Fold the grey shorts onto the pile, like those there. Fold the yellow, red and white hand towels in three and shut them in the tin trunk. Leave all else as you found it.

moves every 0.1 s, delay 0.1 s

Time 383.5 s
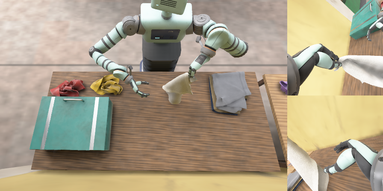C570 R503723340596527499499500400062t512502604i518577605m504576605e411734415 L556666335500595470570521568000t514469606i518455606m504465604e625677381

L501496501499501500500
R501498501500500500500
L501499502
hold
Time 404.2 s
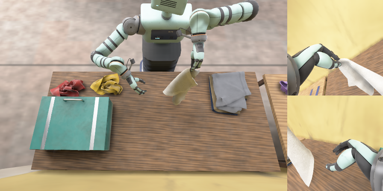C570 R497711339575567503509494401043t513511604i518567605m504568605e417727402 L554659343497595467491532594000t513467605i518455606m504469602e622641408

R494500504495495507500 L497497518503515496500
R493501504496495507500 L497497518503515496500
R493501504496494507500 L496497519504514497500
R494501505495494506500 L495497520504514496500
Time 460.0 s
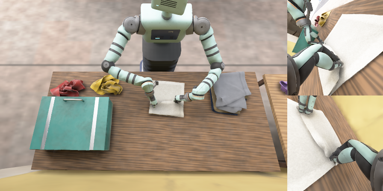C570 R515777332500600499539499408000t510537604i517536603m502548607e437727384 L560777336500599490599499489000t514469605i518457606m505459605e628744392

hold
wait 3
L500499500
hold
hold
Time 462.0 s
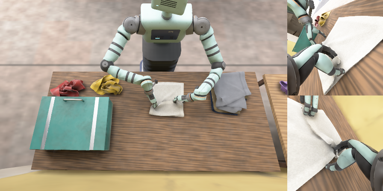C570 R513778335500600499539499408050t513511605i519574604m504574604e435727386 L564777336500600490599499489045t513490605i518432605m503432605e630743392

R499499503i499499501m500491500 L502499500
R499499504i499499501m500491500 L502498501
R499499504i499498501 L502498501
Rm501494500
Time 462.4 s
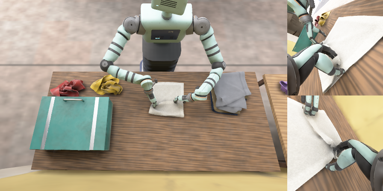C570 R513778336500600499539499408045t513511605i518571605m503568605e435727386 L564778336500600490599499489045t513489605i518432605m503432605e630743393

Ri499499500
Ri499499500
Rm500497499
Ri499499500
Rm500498499
Ri499500499m501499499
R500497501 L500497501
R500490501m501500500 L500490501
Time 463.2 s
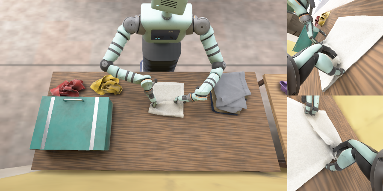C570 R513778336500600500539500408042t513511605i518568605m503565605e435727386 L565777336500600490599499489045t513489605i518432605m503432605e630743393

R499483501m500501500 L500482501
R499479501 L500479502
R500480501m500502500 L500480502
R500487501 L500487501
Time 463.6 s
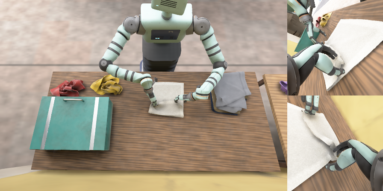C570 R513771336500600500539499408043t513511605i518568605m503565604e434723385 L565771336500599490599499489045t513489605i518433605m503432605e632739391

Rm501502501
Ri500499501m501502501
Ri500498501m501502501
Rm501502501
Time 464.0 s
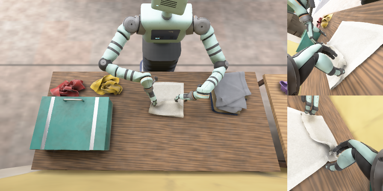C570 R513769336500600500539500408044t513511605i518569606m504567605e434722385 L565769336500600490599499489045t513489605i518433605m503432605e632738391

Ri499497500
hold
Ri500495500m500506500
Ri500487500m500516500
hold
Ri499489500m500512500
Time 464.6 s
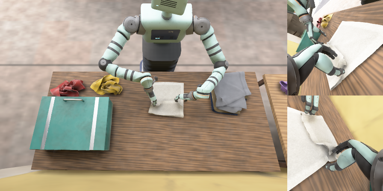C570 R513769336500600500539500408045t513511605i518559606m504579606e434722385 L565769336500600490599499489045t513489605i518433605m503432605e632738391

Ri500495499m500505499
hold
hold
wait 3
R501496505499497500500t500505500i500508500m500494500 L500497505499500499500t500495500i500505501m500505500e500504502
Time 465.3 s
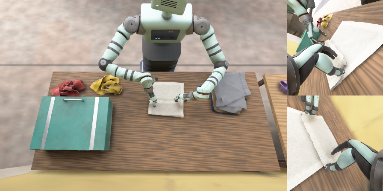C570 R513769336500600500539500408045t513511605i518554605m504584605e434722385 L565769336500600490599499489045t513489605i518433605m503432605e632738391

R502494510497493501500m500489500 L501495510497499500500
R503492513496489502500m500487500 L501494514497499500500t500495500i500504500m500505500
R504491516495487502500m500488500 L501493516497500500500t501492499i500505499m500503499
R504492517494486501500m500488500 L502494517496499500500t500499500i500501500m500501500
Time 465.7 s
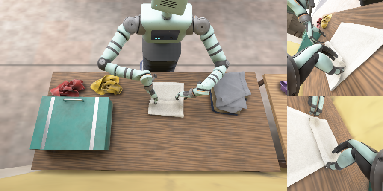C570 R514766341498600494552495415038t513516605i518562605m504571605e431721386 L565767341500599486600498490034t513484605i518438605m503437605e635740394

R503494517495486501500t500508499i499495500m500499500 L501495517496499500500
R503494516495486502500t499500500i499500500m500499500e494495504 L501496517497499500500
R503495516495486502500t500500499m500499500e494495504 L501496517497500500500t500501500
R504496517495486501500t500497500i500503500m500495500e494498504 L502497517497500500500
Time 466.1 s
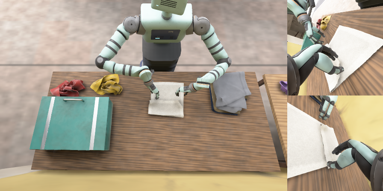C570 R516764348498599485569490429033t513518604i517561605m504567605e428720389 L566765348501598480600498492034t513484605i518438606m503438605e640740399

R503497517495487501500t500498500 L502498517497499500500
R503498517495487502500 L501498516496499501500
R503498517495486502500 L501499516496500501500
R503499518495486503500 L501499517496500500500
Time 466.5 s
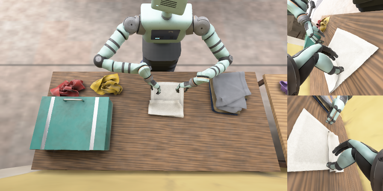C570 R517764354499598478581488443033t513517604i517563605m504563605e426720390 L566765354500597475600498493034t513484605i518438606m503438605e643741403

R504500518495487504500 L501500517496499500500
R504502518495487505500 L501501517496499501500
R504503518495487505500 L502502517496500501500e504509516
R504504518496487505500 L502504517496500500500
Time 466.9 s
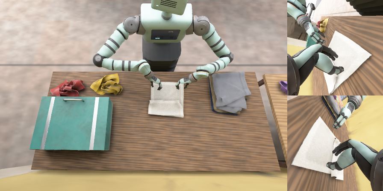C570 R519765362498595469593490464033t513517604i517563605m504563605e425720391 L567766362499595468600499494034t513484605i518438606m503438605e647744412

R504505518496486505500 L501505517495500501500
R504506518495486505500 L501506516495500501500
R503507518495487505500 L501506516496500500500
R502508516496487505500 L500507515496500500500
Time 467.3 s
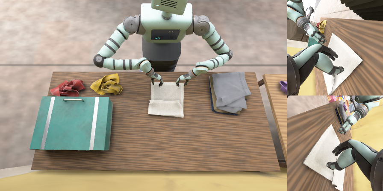C570 R521768369498592461599496485033t513517604i517563605m504563605e426720390 L568769368499592461600499494034t513484605i518438606m503438605e649748420

R502509515496488504500 L500508513496500501500
R501512513497492503500 L500511511
R501514510 L500512510499500500500
R501513508 L500511508
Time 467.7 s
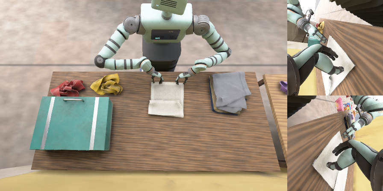C570 R522774374499591458600500497033t513517604i517563605m504563605e426724391 L568774373498590457600500494034t513484605i518438606m503438605e650752427

R500510506 L500509505
R500505503 L500505503
hold
hold
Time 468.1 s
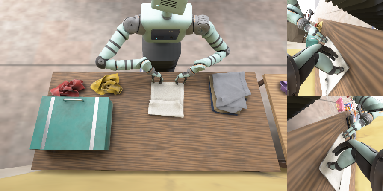C570 R522777376499591458600500497033t513517604i517563605m504563605e427727392 L568777374498591458600500494034t513484605i518438606m503438605e649753430

hold
hold
hold
R499499500
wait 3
R497500501 L499500501
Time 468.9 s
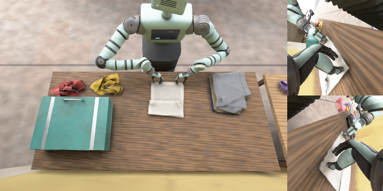C570 R522777376499591458600500497033t513517604i517563605m504563605e427727392 L568777374498591458600500494034t513484605i518438606m503438605e649753430

R494501502 L499502501e496505502
R492502502 L499502501
R493502502 L499501501
R496500502
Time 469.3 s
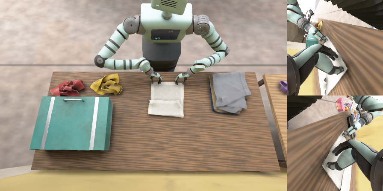C570 R519778376499591458600500497033t513517604i517563605m504563605e424727394 L568778374498591458600500494034t513484605i518438606m503438605e648755431

hold
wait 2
R500499500 L499499500
R500500500 L499500500
R500501500 L500501500
